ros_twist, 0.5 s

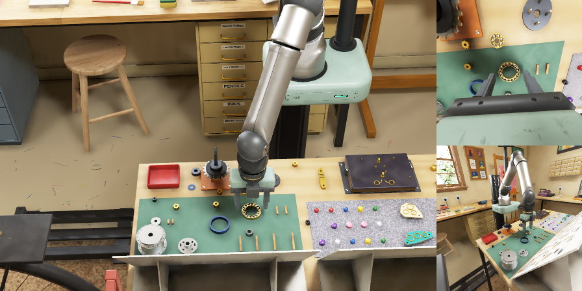R 541 -184 36, 0 0 -100, 0 100 0, 62. Base. Camera 1534 -255 1266, -70 -1 -71, 2 100 -3

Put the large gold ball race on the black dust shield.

twist: {linear: {x: 0.000, y: 0.000, z: -0.037}, angular: {x: 0.00, y: 0.00, z: 0.00}}
gripper: {position: 0.062}
cmd_vel: {linear: {x: 0.000, y: 0.000}, angular: {z: 0.000}}
